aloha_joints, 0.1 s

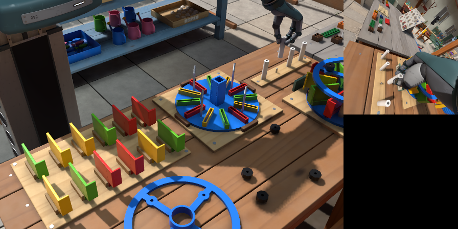R joints -52 68 57 17 0, 515 602 127, 0 0 -100, 62 78 0, 7, tips 15 34 125, 22 57 126, 4 54 124. Torso joints 724. Base. Camera 1043 -364 680, -57 52 -64, 68 74 0
[-0.903, 1.192, 0.997, 0.302, 0.001, 0.07, 0.015, 0.034, 0.125, 0.022, 0.057, 0.126, 0.004, 0.054, 0.124, 0.724, 0.000, 0.000, 0.000]

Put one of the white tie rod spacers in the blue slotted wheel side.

[-0.865, 1.066, 1.129, 0.297, -0.001, 0.00, 0.016, 0.044, 0.122, 0.021, 0.049, 0.123, 0.004, 0.052, 0.123, 0.724, 0.000, 0.000, 0.000]
